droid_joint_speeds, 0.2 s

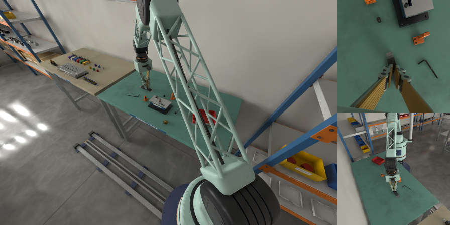R joints -3 54 75 0 52 -11, 973 49 39, 0 0 -100, -24 97 0, 9. Torso joints 78. Base. Head -21 48. Camera 53 182 686, 63 -24 -74, -35 -94 0

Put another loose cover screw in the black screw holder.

[0.00, 0.00, 0.00, 0.00, 0.01, 0.00, 0.96, 0.000, 0.000, 0.000, 0.00, 0.00, 0.00]
